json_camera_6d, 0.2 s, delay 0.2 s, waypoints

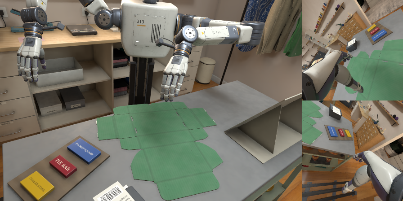R -459 -115 809, -10 84 54, 11 55 -83, 96, tips 15 -12 123, 21 106 124, 4 106 125, -13 107 122, -28 104 102. L 68 -31 742, -6 93 37, 39 -32 86, 96, tips 15 12 123, 21 -106 124, 4 -106 125, -13 -107 122, -28 -104 102. Base. Camera 562, 10 -84 -54
{"right": {"position": [-0.459, -0.115, 0.809], "rotation": [0.989, 0.019, 0.145, 0.110, 0.549, -0.828], "gripper": 0.096, "thumb": [0.015, -0.012, 0.123], "index": [0.021, 0.106, 0.124], "middle": [0.004, 0.106, 0.125], "ring": [-0.013, 0.107, 0.122], "little": [-0.028, 0.104, 0.102]}, "left": {"position": [0.068, -0.031, 0.742], "rotation": [-0.917, -0.195, 0.348, 0.395, -0.320, 0.861], "gripper": 0.096, "thumb": [0.015, 0.012, 0.123], "index": [0.021, -0.106, 0.124], "middle": [0.004, -0.106, 0.125], "ring": [-0.013, -0.107, 0.122], "little": [-0.028, -0.104, 0.102]}, "base": [0.000, 0.000, 0.000]}

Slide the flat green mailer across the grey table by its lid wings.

{"right": {"position": [-0.459, -0.115, 0.809], "rotation": [0.989, 0.020, 0.145, 0.110, 0.550, -0.828], "gripper": 0.096, "thumb": [0.015, -0.012, 0.123], "index": [0.021, 0.106, 0.124], "middle": [0.004, 0.106, 0.125], "ring": [-0.013, 0.107, 0.122], "little": [-0.028, 0.104, 0.102]}, "left": {"position": [0.140, 0.000, 0.704], "rotation": [-0.776, -0.231, 0.587, 0.626, -0.162, 0.763], "gripper": 0.096, "thumb": [0.015, 0.012, 0.123], "index": [0.021, -0.106, 0.124], "middle": [0.004, -0.106, 0.125], "ring": [-0.013, -0.107, 0.122], "little": [-0.028, -0.104, 0.102]}, "base": [0.000, 0.001, 0.001]}
